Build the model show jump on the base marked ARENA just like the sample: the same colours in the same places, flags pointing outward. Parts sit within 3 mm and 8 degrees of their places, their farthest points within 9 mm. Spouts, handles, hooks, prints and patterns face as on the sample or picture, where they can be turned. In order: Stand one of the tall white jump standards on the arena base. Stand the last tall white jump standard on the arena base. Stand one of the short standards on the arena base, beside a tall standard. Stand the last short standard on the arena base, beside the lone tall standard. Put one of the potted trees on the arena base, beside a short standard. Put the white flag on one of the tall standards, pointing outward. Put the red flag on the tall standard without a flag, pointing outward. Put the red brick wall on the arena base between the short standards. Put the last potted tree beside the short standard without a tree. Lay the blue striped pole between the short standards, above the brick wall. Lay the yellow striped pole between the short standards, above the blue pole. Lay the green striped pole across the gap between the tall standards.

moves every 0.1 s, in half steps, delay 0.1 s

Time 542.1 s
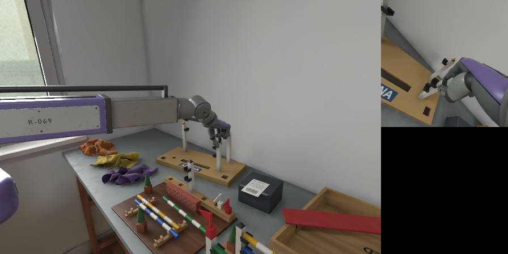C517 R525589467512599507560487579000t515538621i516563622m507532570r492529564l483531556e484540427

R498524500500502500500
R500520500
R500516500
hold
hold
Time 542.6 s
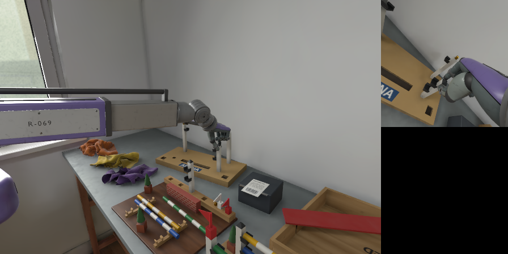C517 R525592467513599507561486578000t515539621i518563623m507532570r492529564l483531556e483543427

R500514500
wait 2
R500516500t504519491i502477492
R500518500
R500514498500506502500
R500508498502510502500t503520491
R502504498
R502500500500502500500t502515494i500482495
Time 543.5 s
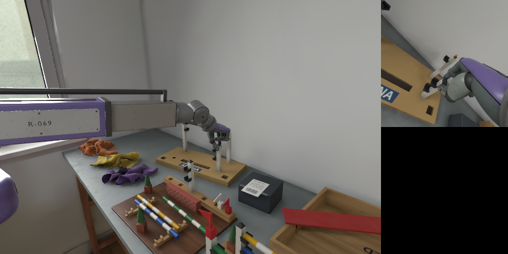C517 R524592467513599508564486575000t515540620i518563623m507532570r492529564l483531556e482544427

R500500500t501505498i500494499r500500499l501500500
Rt501500500i500501500r499500500l500500499
Rr499500500l500500501
Rt501500500i501501500r500500499l500500501
Rt501500499i501501500r501500500l500500501
Rt501499500i501501500
R500500498t500499499
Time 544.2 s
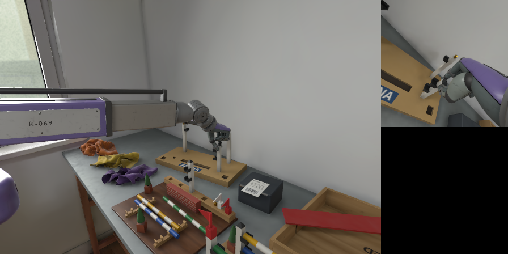C517 R525592467513599508565486575000t515538621i518566623m507532570r492529565l483531556e482543427

Rt500499500
hold
R500496498t500498500i499501500m500500502r499500501l500500502
R500480498t500492501i498504500m500501508r499500503l500501504
R498462498t500490501i497504500m500502509r499501509l500500506
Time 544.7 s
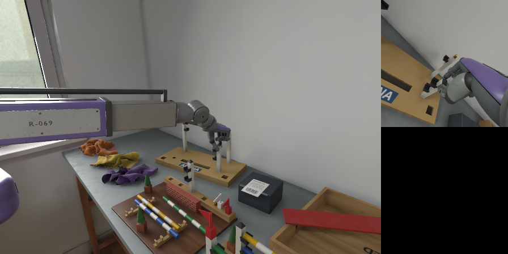C517 R525592467513599508565486575000t515536620i518567623m507532571r492529565l482531557e482543427

R498450498m499503510l500501509
R498450500t500495501i498500500m499503509r500501506l500500506
R500464500m499502507r500501503l500501504
R500480498r500501503l500501502
Rm500501503r500501503l500501502
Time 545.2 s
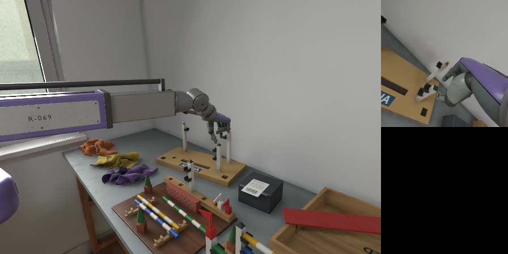C517 R525582467513599508565486575012t515526622i515570623m506535585r492530575l482532566e482535427

Rl500501502
Rl500500504
hold
hold
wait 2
R500494496500508500500
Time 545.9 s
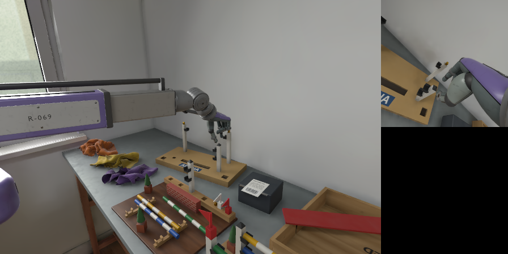C517 R525581467513599508565486575012t515526622i515570623m506536587r492531578l482532570e482534427

R500490492502518500500
R499490488504526498500
R499494484504532498500
R497498482504536500500
R495498480504536500500
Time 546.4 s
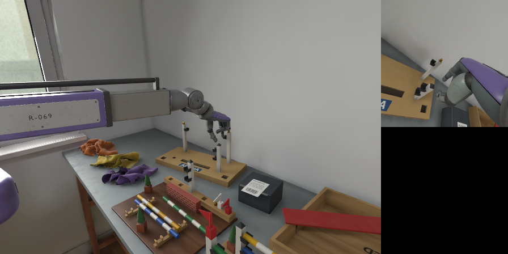C517 R525580465515599507579484560012t515526622i515570623m506536587r492531578l482532570e478533427

R495498476504538498500
R493498474504538498500
R489498475504538500500
R486500473504538500500
R484500471502538500500
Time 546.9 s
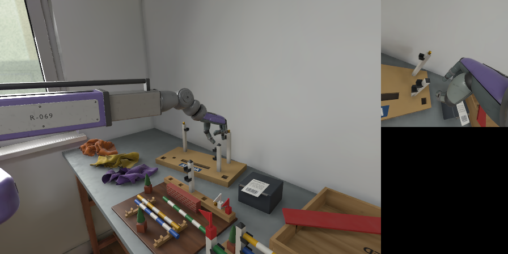C517 R523580459517598506594482529012t515526622i515570623m506536587r492531578l482532570e470534429

R482500469502538500500
R478498469504538498500
R476498467504538498500
R474498467504538500500
R472498468504536500500
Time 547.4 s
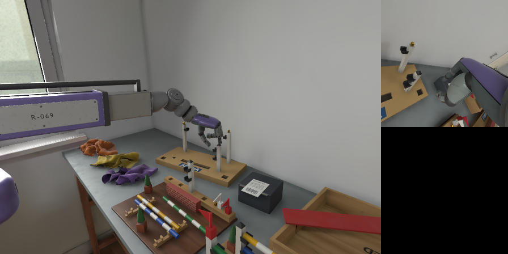C517 R518580450520598503598480495012t515526622i515570623m506536587r492531578l482532570e462535431

R468500468504536500500
R466500468504538500500
R462500468504538500500
R460498468504538500500
R458500468502538500500
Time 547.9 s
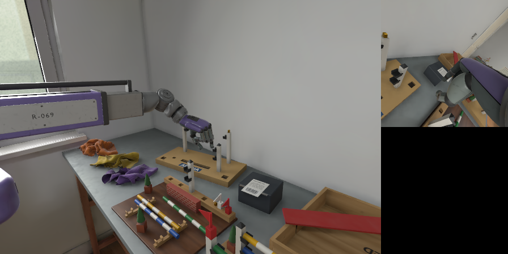C517 R509580442522598500590480462012t515526622i515570623m506536587r492531578l482532570e454535432

R454500469502538500500
R450500471504536502500
R450498471504536502500
R455500474502530502500
R461500478502524500500
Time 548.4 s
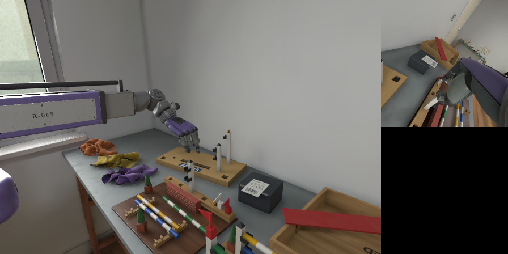C517 R497580434522598496572481433012t515526622i515570623m506536587r492531578l482532570e446535434

R475500485502516502500
R488500493
R496500498500502502500
hold
hold
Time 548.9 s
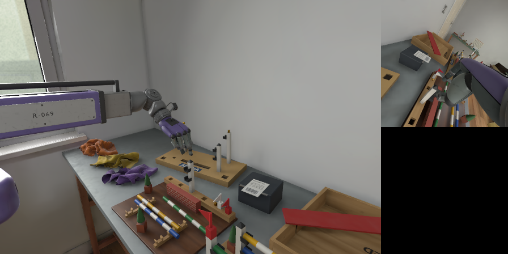C517 R492580432521598495566482427012t515526622i515570623m506536587r492531578l482532570e443535434

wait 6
R502498498
hold
hold
hold
R502512498
R506526496
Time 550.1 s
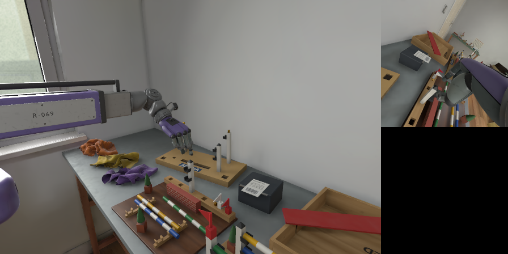C517 R492580432521598495566482427012t515526622i515570623m506536587r492531578l482532570e444534434

R508534496
R506534496
R506532498500498500500
R506528498t500502500i500498500
R504518498t500505500i500495500
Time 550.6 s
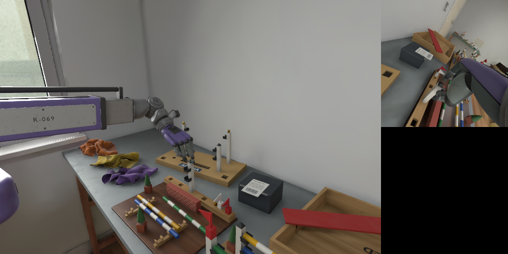C517 R494588431521598495566482427012t515526622i515570623m506536587r492531578l482532570e445541434

R502508498t500505500i500494500
Rt500505500i501495499
Rt500505500i501495499
Rt500504500i500497500
Rt500504500i499502501
